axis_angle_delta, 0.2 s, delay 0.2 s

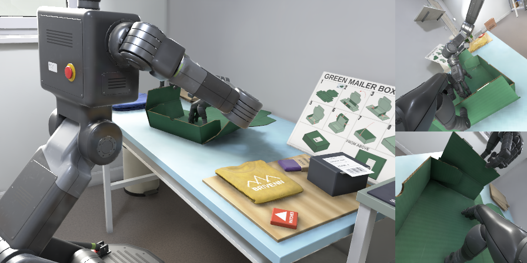R 472 -12 774, 3 3 -100, 28 96 3, 96, tips 18 -13 122, 21 106 124, 4 107 125, -13 107 122, -28 104 102. L 456 137 892, 2 -25 -97, -5 97 -25, 27, tips 15 -18 106, 16 -76 107, 6 -44 74, -10 -41 66, -21 -39 60. Base. Camera -557 -943 1253, 70 63 -34, 68 -73 4

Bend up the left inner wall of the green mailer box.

right position: -0.5 -0.6 -2.0; rotation: -0.77 0.59 -0.24 2.9; gripper: 9.0; thumb: 0.3 0.5 0.1; index: 0.0 0.0 0.0; middle: -0.1 -1.9 0.3; ring: 0.0 0.1 0.0; little: 0.0 -0.1 0.0
left position: 0.4 -5.8 -0.4; rotation: -1.00 0.07 0.06 0.2; gripper: 2.7; thumb: 0.0 -0.1 0.0; index: 0.0 0.0 0.1; middle: 0.0 0.0 -0.1; ring: 0.0 0.0 0.0; little: 0.0 0.0 0.0
base: 0.0 0.0 0.0
